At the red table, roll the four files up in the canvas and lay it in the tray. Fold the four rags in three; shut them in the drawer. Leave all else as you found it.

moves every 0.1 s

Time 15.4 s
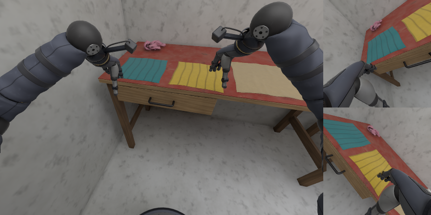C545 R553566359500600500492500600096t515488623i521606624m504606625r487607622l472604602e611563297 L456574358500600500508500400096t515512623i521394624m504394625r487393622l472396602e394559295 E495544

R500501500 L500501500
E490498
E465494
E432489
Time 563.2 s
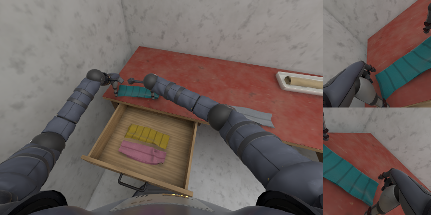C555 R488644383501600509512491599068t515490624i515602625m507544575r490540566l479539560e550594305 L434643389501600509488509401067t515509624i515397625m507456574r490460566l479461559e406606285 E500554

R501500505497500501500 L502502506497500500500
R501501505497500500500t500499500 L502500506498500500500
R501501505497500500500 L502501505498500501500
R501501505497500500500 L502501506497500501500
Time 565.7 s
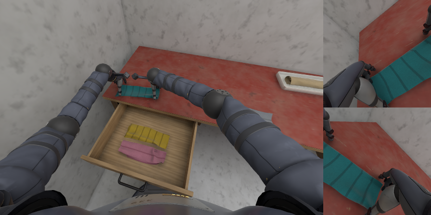C555 R490651388499600493512507599072t515488623i515604624m507544575r490540566l479539560e544583310 L437651395499600494488494401072t515512623i515395624m507456574r490460566l479461559e417600296 E500554

R500503500500500500500
L500501500
R500501499
hold
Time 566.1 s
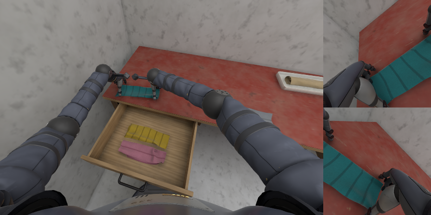C555 R490651388500600493512507599072t515488623i515604624m507544575r490540566l479539560e543583310 L437651395499600494488494401072t515512623i515395624m507456574r490460566l479461559e417600296 E500554

hold
hold
L500501500
R500501500 L500502500
R500502500
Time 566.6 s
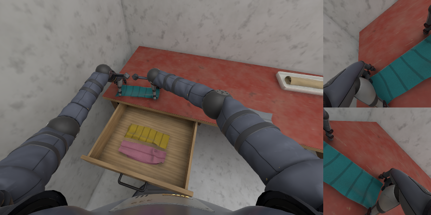C555 R490651388500600493512507599072t515488623i515604624m507544575r490540566l479539560e544583310 L437651395499600494488494401072t515512623i515395624m507456574r490460566l479461559e417600296 E500554

L500502499
hold
L500501500
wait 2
L500501499
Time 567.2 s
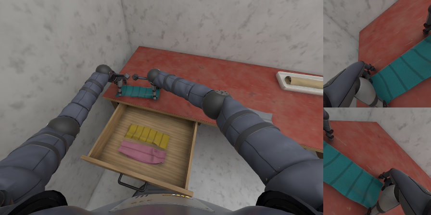C555 R490652388500600493512507599072t515488623i515604624m507544575r490540566l479539560e543583310 L437652395499600494488494401072t515512623i515395624m507456574r490460566l479461559e417600296 E500554

R499501496500501500500 L500501497499501500500
R498501492 L499502495
R498501489500502500500 L498502494500502500500
R498501488500503500500 L498503493500503500500
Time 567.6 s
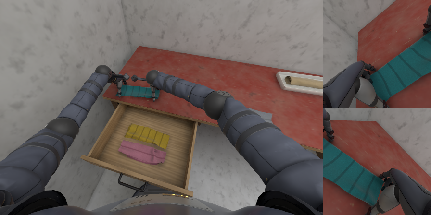C555 R490652385500600493513507599072t515488623i515604624m507544575r490540566l479539560e545584310 L437652393499600493487493401072t515512623i515395624m507456574r490460566l478461559e415601295 E500554

R496501487 L498503492500503500500
R497501487500502500500 L499502492500502500500
R498502488500503500500 L498502493500502500500
R497502487500503500500 L498503493500503500500
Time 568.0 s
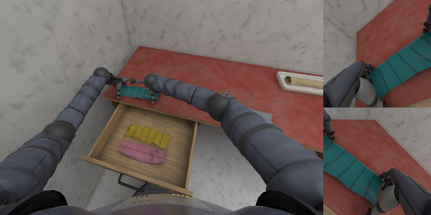C555 R488652380499600493517507598072t515488623i515604624m507544575r490540566l479539560e548586310 L436653390499600493483493402072t515512623i515394624m507456574r490460566l479461559e413603292 E500554

R496502487500502500500 L498503492500503500500
R497501488499502500500 L498504492499502500500
R497501488499503500500 L498504492499502500500
R497501488500503500500 L498504492499503500500i501503501
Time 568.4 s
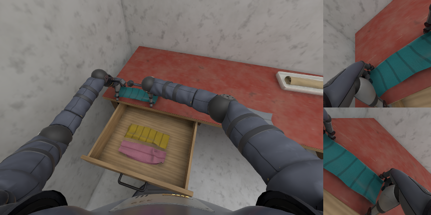C555 R487652374499600493521507597072t515488623i515604624m507544575r490540566l479539560e549587309 L435653387498600494479493402073t515512623i515392623m507456574r490460566l479461559e410604290 E500554

R497501489500502500500 L498504493
R498501491 L499504494499502500500i501504502
R499501495500501500500
L500503498i501505502
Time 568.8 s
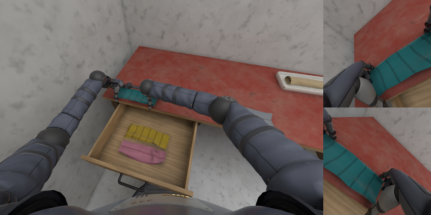C555 R486652370498600493524507597072t515488623i515604624m507544575r490540566l479539560e550589309 L435653385499600494476494403073t515512623i515391623m507456574r490460566l479461559e409605288 E500554

Li501506502
Li501506502
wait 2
Li500505502
hold
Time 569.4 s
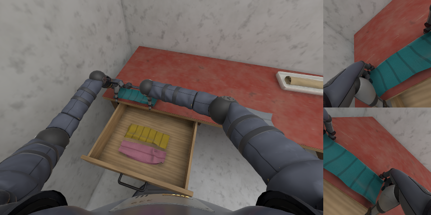C555 R486652370498600493524507597072t515488623i515604624m507544575r490540566l479539560e550589309 L435653385499600494476494403072t515512623i515394624m507456574r490460566l478461559e408605288 E500554

hold
Li501505501
hold
R499501498 L499504497
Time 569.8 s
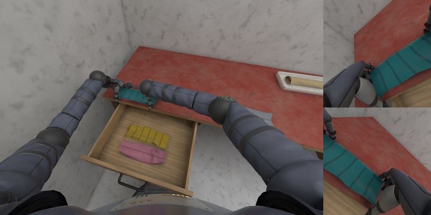C555 R486652370498600493524507597072t515488623i515604624m507544575r490540566l479539560e550589309 L435653385499600494476494403072t515512623i515395623m507456574r490460566l479461559e408605288 E500554

R499501495 L498504494i500505501
R498502492500501500500 L497504491499501500500i500507502
R497502490500502500500 L497504489i500508503
R497501488500502500500 L497504488499501500500i500509503
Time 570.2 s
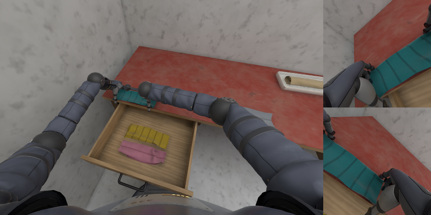C555 R485652367498600494525507597072t515488623i515604624m507544575r490540566l479539560e551589308 L434653381499600495475495403071t515512623i515396624m507456574r490460566l479461559e406606285 E500554

R497501488 L497503488499502500500i501510503
R497502488500501500500 L497504488i501510502
R497502489501502500500 L497504488499501501500
R497501490 L497504488498501501500
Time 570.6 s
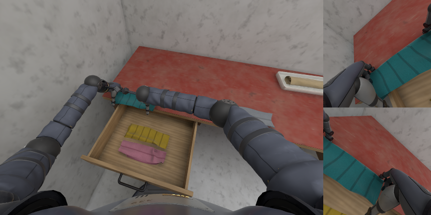C555 R483652361498600495527506596072t515488623i515604624m507544575r490540566l479539560e551591307 L433653377498600495473495404068t515512623i516401625m507456574r490460566l479461559e402607281 E500554

R497501491500501499500 L497504490498502500500
R499501493500501499500 L497504493
R499501497 L499504496i500506501
L500504498
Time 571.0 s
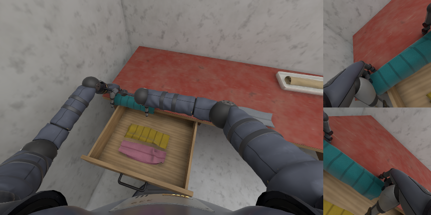C555 R483652359499600495528505596072t515488623i515604624m507544575r490540566l479539560e551592307 L432653375499600495471495404068t515512623i516403626m507456574r490460566l479461559e401607279 E500554

hold
hold
hold
hold
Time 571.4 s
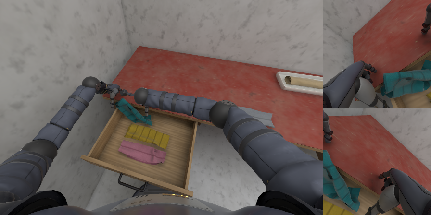C555 R483652359499600495528505596072t515488623i515604624m507544575r490540566l479539560e551592307 L432653375499600495471495404068t515512623i515403626m507456574r490460566l478461559e400607279 E500554

hold
hold
hold
hold
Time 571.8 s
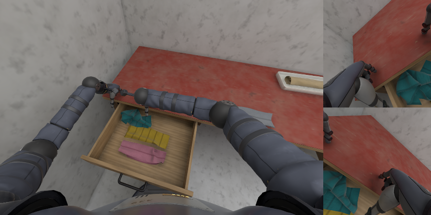C555 R483652359499600495528505596072t515488623i515604624m507544575r490540566l479539560e551592307 L432653375499600495471495404067t515512623i515403626m507456574r490460566l479461559e400607279 E500554

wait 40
R501500499500500501500t500506501i500496501 L500503497499500501500t500497501i500509502
R503498498501500501500t500514501i500488501 L500502496t500489501i500514500
R506496496502500502500t500514502i500488501 L501500495500499501500t500489501i500510499
R507495495502500503500t500511501i500491500 L501498493t500487500i500507499
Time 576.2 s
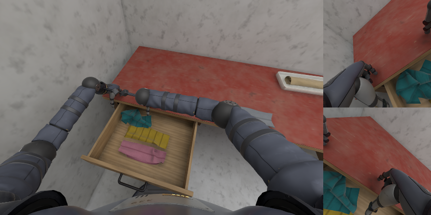C555 R484651358497600496528504596055t515498625i515593626m507544575r490540566l479539560e554592307 L432652373498600495472495404053t515503625i515414626m507456574r490460566l479461559e400608277 E500554

R509493494502500503500i500492499 L502495492501500502500t500489500i500508500
R511491493503500503500t500502498i500497500 L502493491502500502500t500488500i500512500
R513489492503500504500t500506499i500497500 L503492490503499502500t500488500i500512500
R515488491504501505500t500503500i500498500 L503491488503499502500t500489500i500512500
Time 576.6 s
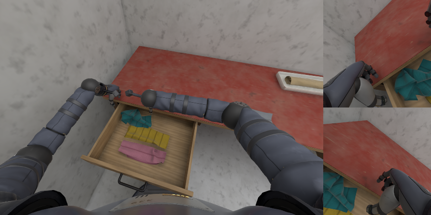C555 R489647355492600501528502596045t515506625i515587626m507544575r490540566l479539560e563593306 L433649369495600498473497404033t515489624i515425626m507456574r490460566l479461559e397608274 E500554

R517487489505500506500t500504500 L503491486503499502500t500490500i500506500
R519486488505500507500t500505500i500494500m500500499r500500499e534499494 L504492486503499502500t500491500i500505500
R520487486504500508500t500502500i500499500m499500500r500501500e535498492 L505495487503499503500t500490500
R520489486505500509500t500505500i500493500m500500499r500500499l500500499 L505498488502499503500t500497499i500508498r500500499
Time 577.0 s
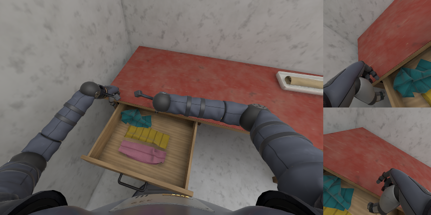C555 R496640350481598508529498596037t515511625i515582626m506544574r490540566l479539560e577593303 L434645364492600503474501403018t515477625i515433626m507456574r490460566l479461559e395609269 E500554

R519491486505500509500t500499500i500502500m499500500r500500501l500499500 L505502489502499503500t500498500i500501500r500501500
R519492485504499509500 L505505490502499503500t500497499i500504499
R518493485504499509500t500497500l500500501 L506507492501500503500t501488498i501509498m500500498r500500498l500500498
R518495486504500509500 L507509492501500503500t500499500i500501500m500501500r500499500l501500500
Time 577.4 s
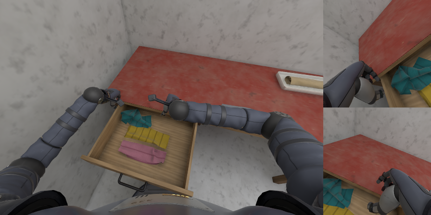C555 R504636344468593515528495596039t515510625i515584626m506544574r490540567l478539560e592594296 L436647359487599506475502403009t515472624i516439624m507456573r490460566l478461559e395611266 E500554

R518496486504500509500m501500500 L506510493501499504500t500501501i500495501
R517496486504499509500r500500499e530497479 L505511493501499504500r500500501l500500501
R517496486504499509500e529495478 L505512493500500503500i499496501
R517496486504499509500e528496476 L505513494500500503500
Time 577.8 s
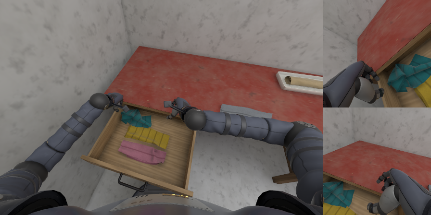C555 R511633338455587520529493596040t515509625i515584626m506544574r490540566l478539560e605593286 L439651356482598507476502403012t515473624i516434625m507457574r490460566l479461559e396613263 E500554

R517496486503499510500e526495475 L504515496501500503500
R516497486503500510500 L504517497501500503500
R516497487504500510500 L503519498
R516498488503499509500 L502521499500499502500
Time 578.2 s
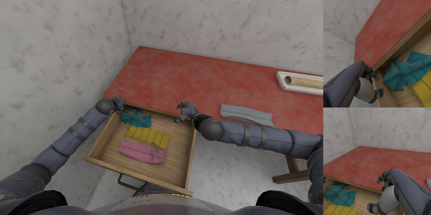C555 R518631332443578525529492595040t515509625i515584626m507544574r490540566l478539560e616591274 L440658355478597508476502403012t515473625i515434626m507457574r490460566l478461559e399615262 E500554

R514498489503499509500 L500522500
R513499490503499508500 L500521501501500501500
R511500492502499507500 L500519501
R509500493502499506500 L500517501500500501500
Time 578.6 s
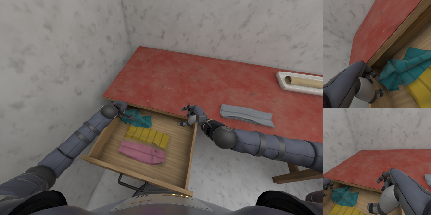C555 R523629328433570526529491595040t515509625i515584626m507544574r490540566l478539560e623588264 L440667355476597508477502403012t515473625i515434626m507457574r490460566l478461559e401618261 E500554

R508500494501500505500 L500514502500500501500
R507500495501500504500 L500511501
R505500496501500503500 L500508501
R503501497501500503500 L499507500
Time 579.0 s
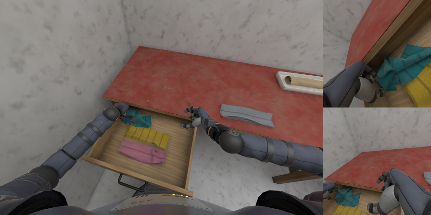C555 R526629326429565527529492595040t515509625i515584626m507544574r490540566l478539560e626586259 L440671356475597508476502403012t515473625i515434626m507457574r490460566l478461559e403619261 E500554

hold
hold
hold
L499504498
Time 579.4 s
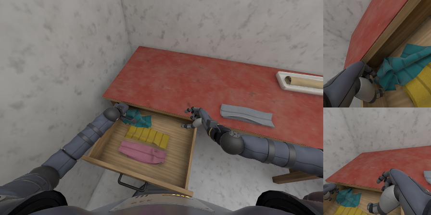C555 R527629326428564528529491595040t515509625i515584626m507544574r490540566l478539560e627586258 L440672356476597508476502403012t515473625i515434626m507457574r490460566l478461559e403619260 E500554

L498507495500501501500
L496512491
L495515488500502500500
L495517488
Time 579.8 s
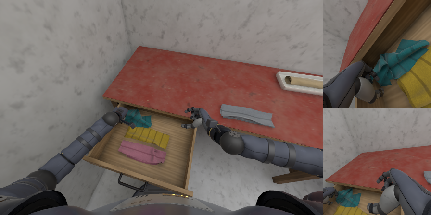C555 R527629326428564528529491595040t515509625i515584626m507544574r490540566l478539560e626586258 L438677352475596509474502403012t515473625i515434626m507457574r490460566l478461559e402619257 E500554

L496518491499502500500
L498519498
L501517506
L504511513
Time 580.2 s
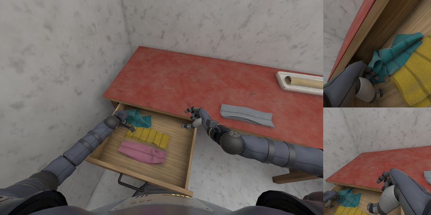C555 R527629326428564528529491595040t515509625i515584626m507544574r490540566l478539560e627586258 L438685352475597508473501404012t515473625i515434626m507457574r490460566l478461559e403620257 E500554

L505505517
L504502515
L503501511
L501501505
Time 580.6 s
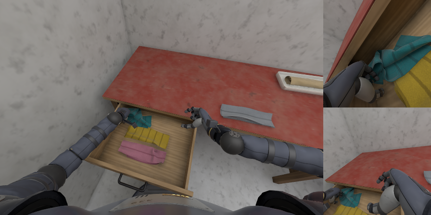C555 R527629326428564528529491595040t515509625i515584626m507544574r490540566l478539560e626586258 L440685358475597508473501404012t515473625i515434626m507457574r490460566l478461559e407621262 E500554

hold
L500501500l501500500
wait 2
L499502500
L499503500
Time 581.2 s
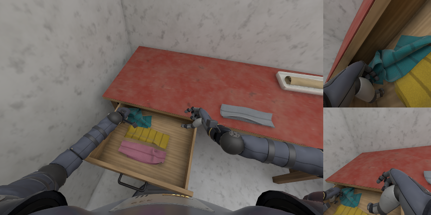C555 R527629326428564528529491595040t515509625i515584626m507544574r490540566l478539560e626586258 L440685358475596508473501404012t515473625i515434626m507457574r490460566l479461559e407621262 E500554

L499504500
L499505500l500500501
hold
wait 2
Li500499499
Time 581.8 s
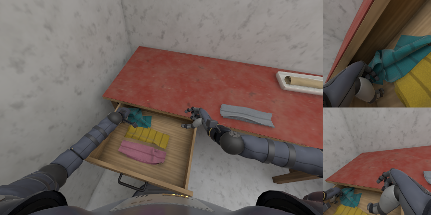C555 R527629326428564528529491595040t515509625i515584626m507544574r490540566l478539560e626586259 L440686358475596508473501404012t515473625i515434626m507457574r490460566l479461560e408621263 E500554

hold
hold
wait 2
Li500500501
L499503499498500500500
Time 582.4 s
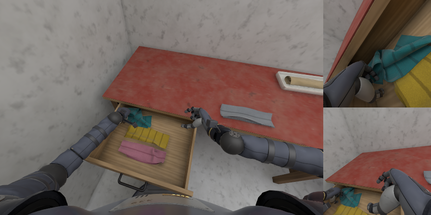C555 R526629326428564528529491595040t515509625i515584626m507544574r490540566l478539560e626586259 L440686358475596508473501404012t515473624i515434625m507457574r490460566l479461560e408621263 E500554

L499503498497500500500
L498503496496500500500l500500499
L498504493496500501500
L498504491
